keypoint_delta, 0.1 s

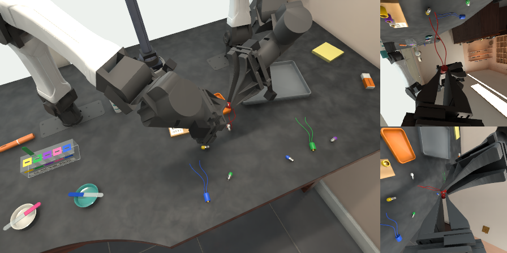R 46 413 349, 81 52 28, 48 -85 21, 9. L 73 424 360, -75 24 -61, 50 -39 -77, 13. Camera 574, -5 82 57, 100 6 0

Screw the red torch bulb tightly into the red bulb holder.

R500500499501495509501506488 L500500500498502504502498497
